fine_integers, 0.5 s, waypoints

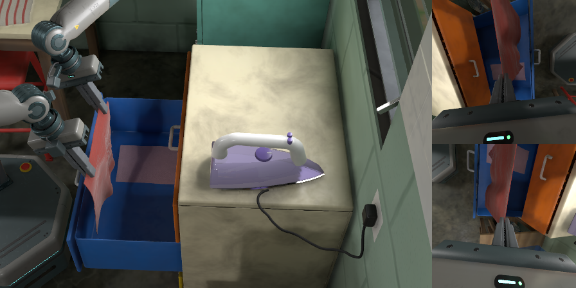R 639 139 1012, 24 25 -94, 66 67 35, 2. L 489 287 1011, 24 24 -94, -66 -67 -34, 2. Camera 1484 -237 2200, -46 44 -78, 68 73 1
63873,13895,101189,11296,27434,4964,204,48929,28692,101112,-25990,10741,-1921,219

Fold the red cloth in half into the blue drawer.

63991,13785,101070,11316,27354,4911,0,48816,28716,100957,-25970,10770,-1880,151
